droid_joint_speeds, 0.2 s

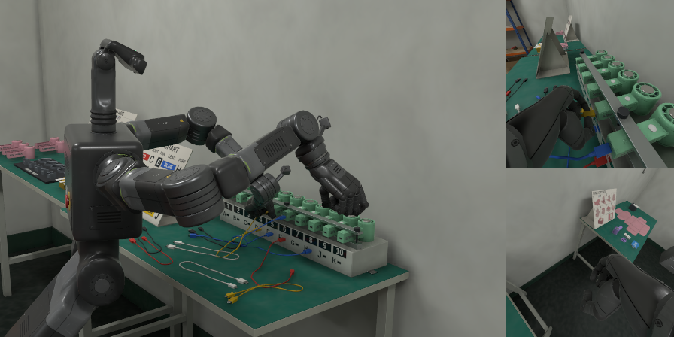R joints 129 76 -107 105 -105 86 -98, 472 -430 324, 14 25 -96, 65 -75 -10, 11, tips 17 29 106, 17 66 108, 6 43 74, -10 40 65, -21 39 60. L joints 98 18 -125 83 -113 99 9, 557 241 96, 51 25 -82, 34 -94 -7, 0, tips 15 -39 104, 18 -61 107, 6 -45 63, -10 -43 56, -22 -42 51. Torso joints 296. Base. Camera -180 -1666 776, 32 91 -25, 94 -33 1

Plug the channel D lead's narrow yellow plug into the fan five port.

[0.00, 0.01, 0.00, 0.00, 0.00, 0.00, -0.01, 0.89, 0.000, 0.000, 0.000, 0.000, 0.000, 0.000, 0.000, 0.000, 0.000, 0.000, 0.000, 0.000, 0.000, 0.000, 0.000, 0.01, 0.02, 0.01, 0.08, 0.02, 0.03, 0.04, 0.97, -0.012, 0.099, 0.044, -0.019, -0.079, 0.037, 0.000, 0.003, 0.024, 0.000, 0.004, 0.018, 0.001, 0.007, 0.012, 0.000, 0.000, 0.000, 0.00]
